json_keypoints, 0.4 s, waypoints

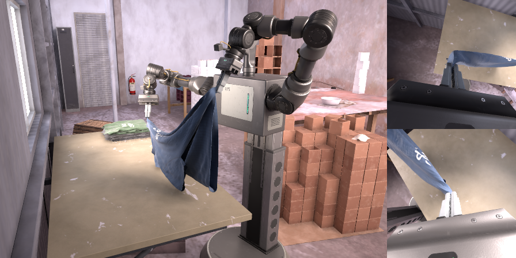R 417 -397 1082, 38 43 -82, 76 -66 0, 2. L 454 204 1299, 42 -13 -90, -28 -96 1, 4. Base. Camera 1244 1032 1467, -60 -75 -27, -78 63 0
{"right": {"points": [372.3, -449.5, 1180.2, 409.2, -390.3, 1082.0, 425.7, -404.6, 1082.0]}, "left": {"points": [403.8, 219.6, 1407.4, 450.7, 192.9, 1299.5, 457.4, 215.9, 1299.4]}, "base": [0.0, 0.0, 0.000]}

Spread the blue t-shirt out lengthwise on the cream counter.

{"right": {"points": [371.9, -457.2, 1170.4, 409.7, -398.8, 1072.1, 424.7, -411.9, 1072.1]}, "left": {"points": [382.8, 214.8, 1441.1, 439.6, 187.0, 1338.5, 445.3, 206.9, 1338.4]}}
